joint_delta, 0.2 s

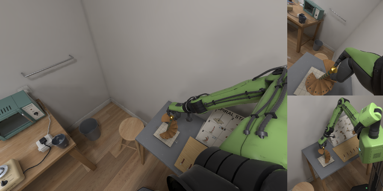R joints -52 100 109 -8 86, 397 -394 242, 1 0 -100, 95 31 1, 13, tips 15 28 124, 15 66 125, 7 45 69, -11 42 62. Torso joints 903. Base. Head -29 46. Camera 121 -39 859, 61 -33 -72, -48 -88 0

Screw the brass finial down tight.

R500501500500501504t495497500i505502500m500500500r500500500 B500500500
